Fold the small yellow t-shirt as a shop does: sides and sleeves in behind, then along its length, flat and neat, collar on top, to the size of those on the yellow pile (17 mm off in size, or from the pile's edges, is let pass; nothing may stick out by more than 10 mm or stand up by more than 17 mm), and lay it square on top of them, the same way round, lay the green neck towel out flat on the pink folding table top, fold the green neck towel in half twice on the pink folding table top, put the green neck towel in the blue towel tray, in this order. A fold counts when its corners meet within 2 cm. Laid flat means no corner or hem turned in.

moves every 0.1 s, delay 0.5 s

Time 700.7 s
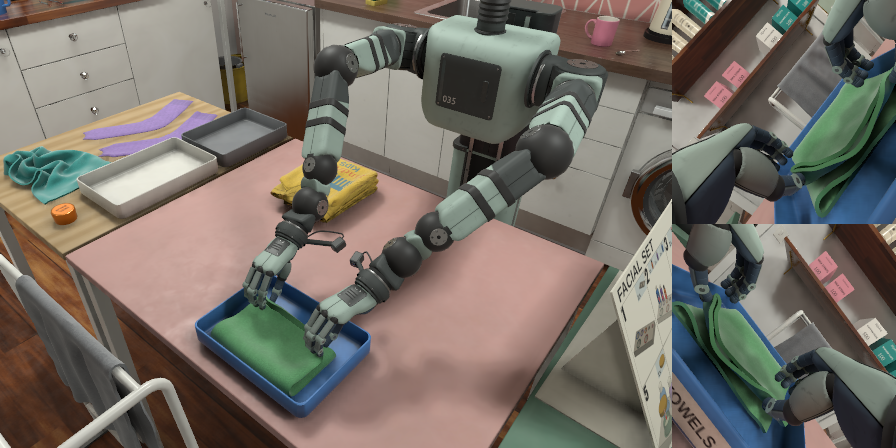C536 R469671423476590464450456425022t513523604i517557605m504558605r489556602e502593513 L493669395460586469568550553021t513477604i518443605m503443605r490445602e588604442

R501500502497500502500t500505500i500495500r500497500 Lt500498500i500501500m500501500r500502500
R501499501497500502500i500496500m500495500r500497500 L501499502499500501500t500500501i500501501m500502501
R501499501497500502500t500503500i500498500m500499500r500495500 L501499502499501502500t500497500i500503500m500504500r500503500
Rt500507498i500496499m500498499r500495500 Lt500497500i500504500m500505500r500503500
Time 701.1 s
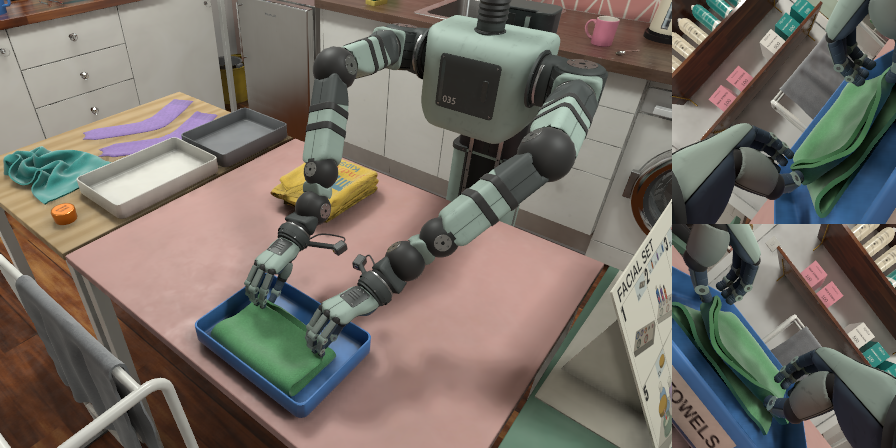C536 R469671423472586458452449428019t513524605i517555605m504557605r489553602e501594513 L494670395457584467567554551014t513473604i518446605m503445605r490448602e589605441

R501499501499500501500t500502500i500497500m500498500r500498500 Lt500496500i500505500m500506500r500504500
R500498501499500501500t500504500i500496500m500496500r500496500 Li500504500m500505500r500506500
R500499502499500501500i500496501r500495500 L500499501499500501500t500497500i500504500m500505500r500506500
Rt500504500i500495500m500495500 Lt500496500i500505500m500506500r500506500
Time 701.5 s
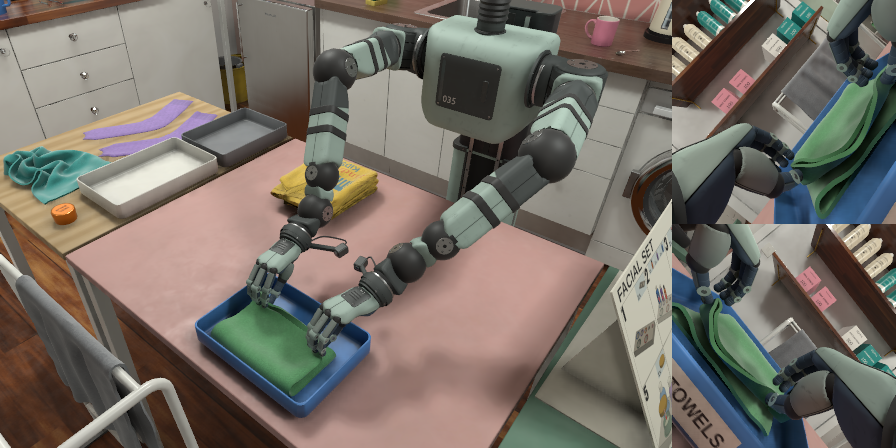C536 R469671423470583454454445431010t513528605i517551605m504551605r489551602e501594513 L494669395455583466566556550014t513473604i518446605m503447605r490450602e589605441

Rt500505500i500494499m500495500r500494500 Li500505500m500505500r500506499
Rt500506500i500492498m500495500r500495500 Lt500496500i500506500m500505500
Rm500494499 Lt500494500i500507499m500505500
Rt500502499m500493499 Li500508498r500501500
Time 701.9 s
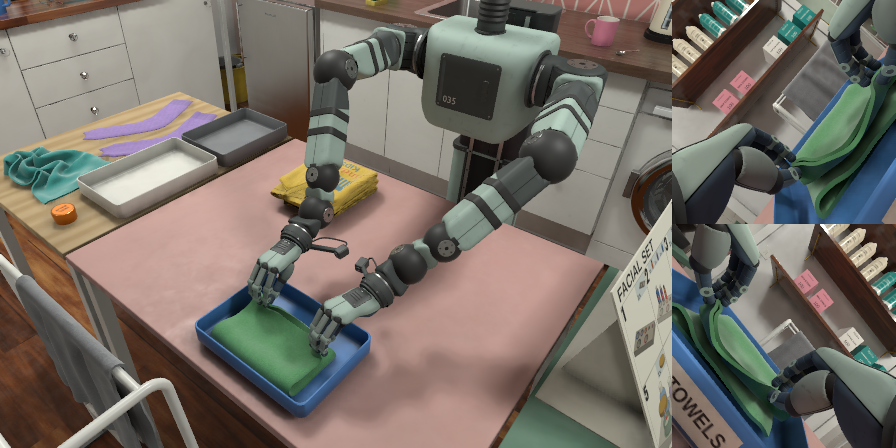C536 R469671423468582453455443432003t513532605i517547606m504548605r489545602e501595513 L494669395454582466566557549004t513469604i518452605m503454605r490456603e590606441

R501498501m500493499 L501498501t500492499
R501497501t500511497m500497498 L501497501t500491498m500502499
R500496501t501517496i499494498m500497498 L501496501t501486495i498509497m500503498
R500495501t501521494i499493497m500497497 L501495500t501482494i498511496m501504498
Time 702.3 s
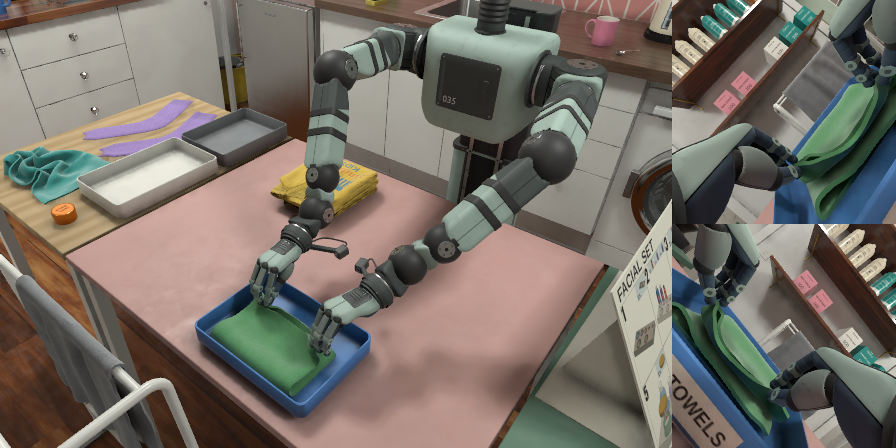C536 R469671423468582452455443432001t513532606i518544606m504545606r489539603e501595513 L493669395454582466566558549000t513469605i518454606m503459606r490461602e590606441

R500495501 L501495500
R500495500t502519494 L500495500
R500495500 L500494499m500503498
R500495500 L500494499
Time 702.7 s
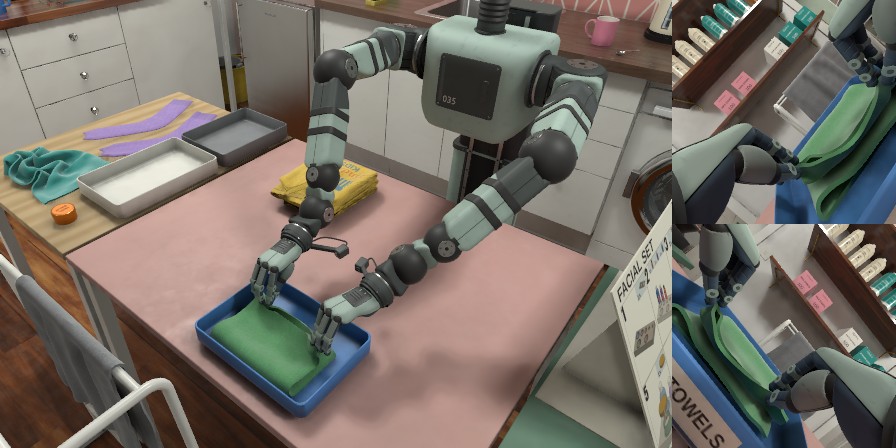C536 R469670423468582452455443432000t512531606i518541605m503543607r489538602e501594513 L494669395454582466566557549000t512468606i518456606m503462605r490462602e590605441

R499494500 L501494499
R499493500 L500494498
R499493499 L500494498
R498494498 L500494498
